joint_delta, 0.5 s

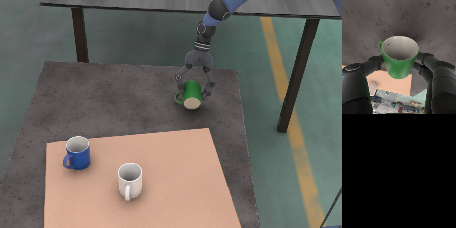R joints 33 128 -77 114 -19 26 -43, 341 -813 62, 41 19 -89, -71 69 -18, 70, tips 0 -46 176, 15 46 178, -15 46 178. Torso joints 691. Camera 1441 129 1271, -53 -51 -68, -72 69 4

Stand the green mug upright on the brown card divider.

R443529601559465389417485t500531492i500476496m500473495
